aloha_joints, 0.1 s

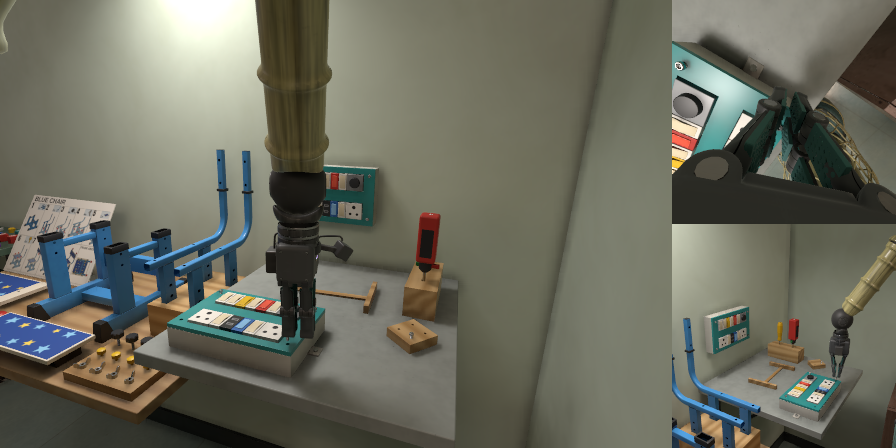R joints 158 20 5 133 -41 -32 97, 535 -268 86, 0 0 -100, -90 -44 0, 8. Torso joints 583. Base. Camera 104 -576 394, 84 48 -25, 50 -87 3
[2.754, 0.352, 0.080, 2.317, -0.721, -0.561, 1.698, 0.07, 0.583, 0.000, 0.000, 0.000]

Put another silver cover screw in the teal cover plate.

[2.748, 0.353, 0.079, 2.317, -0.727, -0.556, 1.703, 0.05, 0.583, 0.000, 0.000, 0.000]
